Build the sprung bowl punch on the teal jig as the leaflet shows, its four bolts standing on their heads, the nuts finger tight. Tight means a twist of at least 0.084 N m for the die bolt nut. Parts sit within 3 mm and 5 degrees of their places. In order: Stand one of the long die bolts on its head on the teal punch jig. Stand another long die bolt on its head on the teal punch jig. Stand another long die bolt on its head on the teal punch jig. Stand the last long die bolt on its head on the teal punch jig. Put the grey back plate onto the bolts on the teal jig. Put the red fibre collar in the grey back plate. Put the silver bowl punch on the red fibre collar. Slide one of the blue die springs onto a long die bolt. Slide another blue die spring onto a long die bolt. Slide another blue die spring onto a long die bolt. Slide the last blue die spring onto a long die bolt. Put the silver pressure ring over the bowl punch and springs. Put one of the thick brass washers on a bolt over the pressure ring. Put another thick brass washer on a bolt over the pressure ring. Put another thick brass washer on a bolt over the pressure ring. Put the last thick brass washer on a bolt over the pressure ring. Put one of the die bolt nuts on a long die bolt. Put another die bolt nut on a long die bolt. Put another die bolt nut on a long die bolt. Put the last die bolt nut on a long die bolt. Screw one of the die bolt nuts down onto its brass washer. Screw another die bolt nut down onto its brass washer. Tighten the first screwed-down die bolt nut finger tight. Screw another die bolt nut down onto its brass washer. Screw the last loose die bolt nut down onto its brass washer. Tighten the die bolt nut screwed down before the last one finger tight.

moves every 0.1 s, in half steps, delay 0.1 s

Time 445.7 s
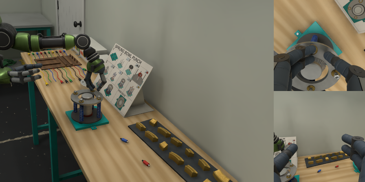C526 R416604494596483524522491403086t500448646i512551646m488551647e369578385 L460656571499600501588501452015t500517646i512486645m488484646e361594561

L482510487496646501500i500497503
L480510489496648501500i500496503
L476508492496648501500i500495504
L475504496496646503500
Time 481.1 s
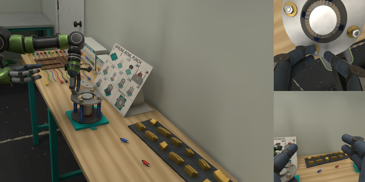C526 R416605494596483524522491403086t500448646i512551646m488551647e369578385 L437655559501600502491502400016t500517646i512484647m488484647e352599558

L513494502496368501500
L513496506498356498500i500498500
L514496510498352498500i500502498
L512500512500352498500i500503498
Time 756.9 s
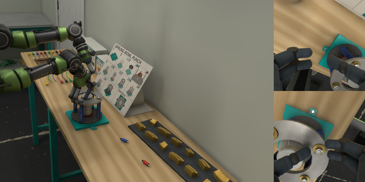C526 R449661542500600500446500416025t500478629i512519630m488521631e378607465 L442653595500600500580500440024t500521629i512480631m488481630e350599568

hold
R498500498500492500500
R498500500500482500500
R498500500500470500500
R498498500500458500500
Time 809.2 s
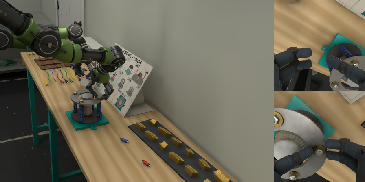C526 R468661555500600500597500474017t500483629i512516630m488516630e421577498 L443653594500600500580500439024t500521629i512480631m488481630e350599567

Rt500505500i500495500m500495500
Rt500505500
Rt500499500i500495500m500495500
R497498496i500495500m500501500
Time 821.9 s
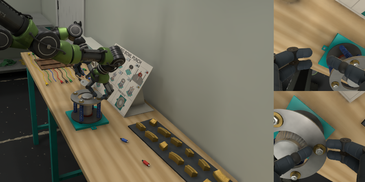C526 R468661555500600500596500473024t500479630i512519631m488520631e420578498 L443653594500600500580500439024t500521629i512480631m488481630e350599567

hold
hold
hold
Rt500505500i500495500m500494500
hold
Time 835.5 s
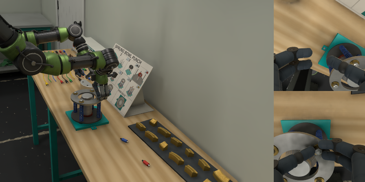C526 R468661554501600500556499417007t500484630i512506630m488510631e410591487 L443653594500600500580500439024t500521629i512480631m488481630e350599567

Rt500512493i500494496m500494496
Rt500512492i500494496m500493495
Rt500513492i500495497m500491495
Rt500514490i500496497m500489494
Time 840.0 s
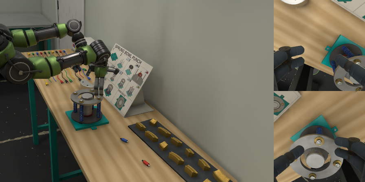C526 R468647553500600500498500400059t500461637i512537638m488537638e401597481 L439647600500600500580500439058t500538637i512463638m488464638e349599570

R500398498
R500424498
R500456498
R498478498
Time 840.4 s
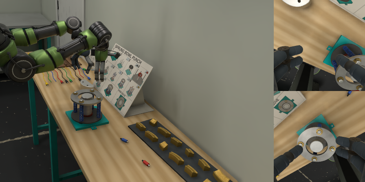C526 R469630553500600500499500400060t500461637i512537638m488538638e403596483 L439646600500600500580500439060t500539637i512462638m488462639e349599570

hold
hold
hold
hold
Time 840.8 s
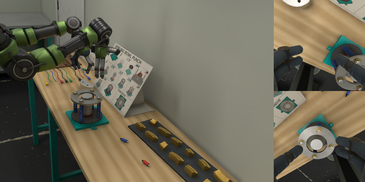C526 R468629553500600500499500400060t500461637i512537638m488538638e403596483 L439646600500600500580500439060t500539637i512462638m488462639e349599570

hold
hold
hold
hold
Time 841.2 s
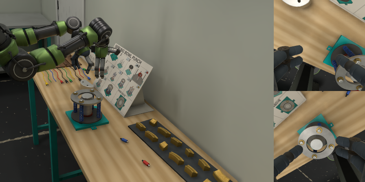C526 R468629553500600500499500400060t500461637i512537638m488538638e403596483 L439646600500600500580500439060t500539637i512462638m488462639e349599570

hold
hold
hold
hold
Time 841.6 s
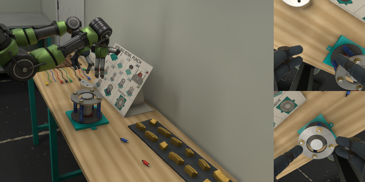C526 R468629553500600500499500400060t500461637i512537638m488538638e403596483 L439646600500600500580500439060t500539637i512462638m488462639e349599570

done
